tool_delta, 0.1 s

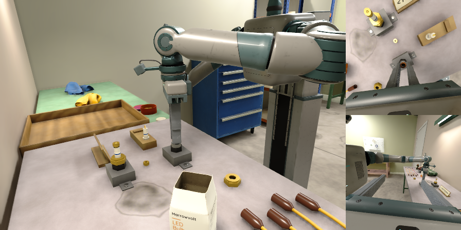R 37 43 1104, 41 10 -91, -91 8 -40, 128. L -5 265 580, -1 100 1, -13 -1 99, 21. Camera 333, -2 32 95, 100 5 0

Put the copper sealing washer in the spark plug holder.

R500500500500500500500 L500500505500500500497
